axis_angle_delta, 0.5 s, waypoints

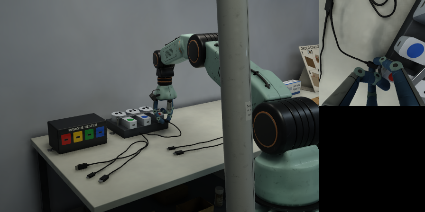R 628 -153 57, -8 0 -100, 99 -15 -8, 21, tips 0 29 102, 13 5 147, -12 7 147. Base. Camera -467 661 525, 78 -56 -29, -58 -82 1

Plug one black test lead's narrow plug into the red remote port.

position: 0.7 0.1 -0.1; rotation: 0.02 0.22 -0.97 0.3; gripper: 0.6; thumb: 0.0 0.0 0.0; index: -0.8 -0.2 -0.4; middle: 0.7 -0.1 -0.3
base: 0.0 0.0 0.0
